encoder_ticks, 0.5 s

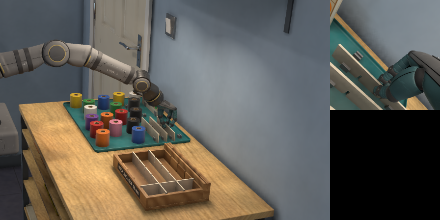R joints -3 69 -16 48 31 27 -21, 723 -29 37, 5 0 -100, 100 0 5, 0, tips 13 31 105, 18 43 106, 3 44 105. Torso joints 574. Base. Camera -74 -1741 803, 39 85 -35, 92 -39 7
2018,2830,1864,2591,2404,2351,1806,0,13,31,105,18,43,106,3,44,105,574,0,0,2048

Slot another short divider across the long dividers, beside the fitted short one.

1995,2725,1813,2674,2386,2379,1869,0,13,38,103,18,40,105,3,40,104,574,0,0,2048
